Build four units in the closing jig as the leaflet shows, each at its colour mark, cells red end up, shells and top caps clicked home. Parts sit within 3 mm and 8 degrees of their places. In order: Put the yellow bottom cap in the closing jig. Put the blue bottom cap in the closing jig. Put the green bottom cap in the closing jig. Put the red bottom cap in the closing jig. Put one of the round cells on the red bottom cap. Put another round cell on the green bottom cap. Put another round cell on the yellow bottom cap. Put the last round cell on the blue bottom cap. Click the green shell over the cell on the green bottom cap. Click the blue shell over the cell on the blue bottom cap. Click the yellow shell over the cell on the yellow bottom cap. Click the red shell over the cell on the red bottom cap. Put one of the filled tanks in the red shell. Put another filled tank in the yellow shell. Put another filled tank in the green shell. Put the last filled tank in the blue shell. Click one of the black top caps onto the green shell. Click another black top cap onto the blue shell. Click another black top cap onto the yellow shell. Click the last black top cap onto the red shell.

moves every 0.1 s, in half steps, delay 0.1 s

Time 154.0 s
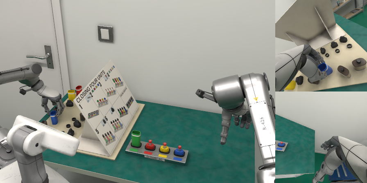C530 R576660464500600500567500574104t509490633i525612635m507613635r489613631e575649369 L394723582500600500400500504024t515472634i526433636m507432635r489457571e332652511

L503446495t503470489i498514495r500500497
L509422494t503471489i498515495m499514494r500500497
L518406490t503471490r500500497
L531402489t502472490r500500497
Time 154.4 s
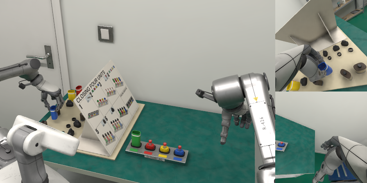C530 R576660464500600500567500574104t509490633i525612635m507613635r489613631e575649369 L395713581500600500400500504020t515469633i526433635m506433635r489457567e330652509

L540402486t502472490m500515494r500499497
L547404483t502471490r500499497
L551406481t502471490r500499497
L552408479t502471490r500499498
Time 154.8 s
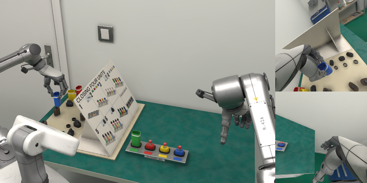C530 R576660464500600500567500574104t509490633i525612635m507613635r489613631e575649369 L404692579500600500400500503021t515469634i526433635m507433635r489456563e332649510

L554408480500498500500t502471490
L556410479t502471490r500498499
L560412477t502471490e542468523
L566414476500494500500t502471490e545464519
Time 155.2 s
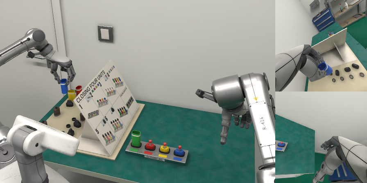C530 R576660464500600500567500574104t509490633i525612635m507613635r489613631e575649369 L415672575500600500400500503021t515469634i526433635m507433635r489454561e338646514

L570416474500488500500t502471489e544464517
L575424472500482500500t502471489
L580434473500478500500t502471489
L589456470501478498500t502471490
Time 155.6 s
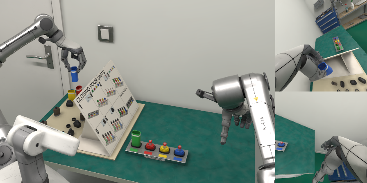C530 R576660464500600500567500574104t509490633i525612635m507613635r489613631e575649369 L431655570499600500400499494021t515469634i526433635m507433635r489453560e347638517

L593480467501476498500t502471490
L594508466501474498500t502471490
L591532466501474498500t502471490e532484509
L587548466501472498500t502471490e531486508
